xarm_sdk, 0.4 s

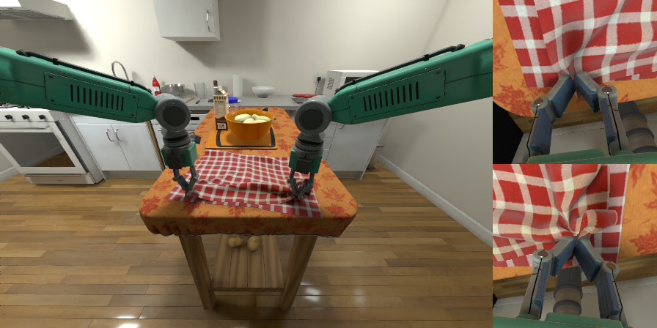R 496 -149 940, 0 0 -100, -42 -91 0, 3. L 515 174 942, 0 0 -100, -3 -100 0, 3. Base. Head 0 32. Camera 134 0 1254, 85 0 -53, 0 -100 0
right.set_servo_cartesian([495.6, -149.1, 940.4, -180.0, 0.0, -25.0])
right.set_gripper_position(23)
left.set_servo_cartesian([514.9, 174.3, 941.6, -179.8, -0.1, -1.8])
left.set_gripper_position(25)
base.move(0.0, 0.0, 0.0)
head.move(0.1, 31.5)

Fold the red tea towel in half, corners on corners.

right.set_servo_cartesian([495.0, -154.7, 961.5, -180.0, 0.1, -18.0])
right.set_gripper_position(0)
left.set_servo_cartesian([525.1, 180.7, 962.3, -179.8, 0.0, -1.8])
left.set_gripper_position(0)
head.move(0.2, 31.5)
